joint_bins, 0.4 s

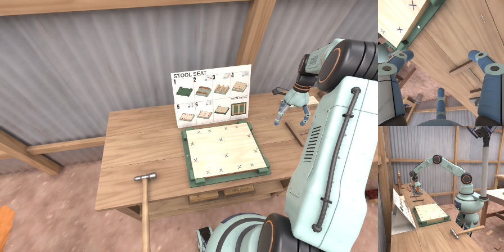R joints 35 48 73 -3 67 38, 441 -341 939, -24 4 -97, 30 -95 -12, 118, tips 0 -68 147, 58 34 147, -57 33 147. Torso joints 309. Base. Head -10 54. Camera 41 198 1552, 58 -10 -81, -17 -99 0

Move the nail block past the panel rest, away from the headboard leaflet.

127 138 106 150 132 215 185 128 127 128 126 126 128 131 126 128 128 128 128 128 128 128
